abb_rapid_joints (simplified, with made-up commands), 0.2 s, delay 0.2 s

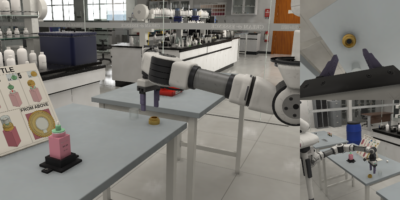R joints 7 99 92 69 -99 -91 -47, 714 -417 70, 1 0 -100, 48 88 0, 72. Torso joints 596. Base. Camera 423 838 428, 22 -94 -25, -97 -23 0
MoveAbsJ [6.6,99.1,92.4,69.0,-99.1,-90.7,-46.8], v10, fine, tool0;
g_MoveTo 71.7;
Set_torso [595.6];
Set_base [0.0,0.0,0.0];

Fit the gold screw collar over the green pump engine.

MoveAbsJ [5.8,98.9,92.4,70.7,-98.7,-90.1,-47.8], v40, fine, tool0;
